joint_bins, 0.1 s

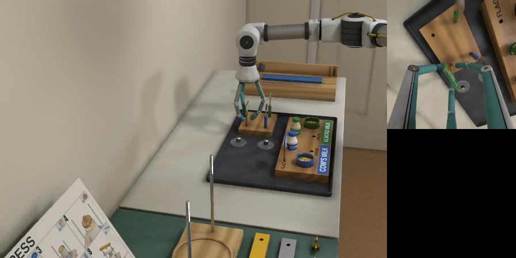R joints 88 45 -89 56 -92 86 65, 675 -365 65, 0 -1 -100, -58 82 0, 25, tips 0 -19 199, 16 9 198, -16 9 198. Torso joints 325. Base. Camera 229 1260 836, 34 -83 -44, -93 -36 -3

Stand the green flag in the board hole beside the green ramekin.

128 128 128 128 128 128 128 31 128 130 128 128 128 128 129 128 128 128 128 128 128
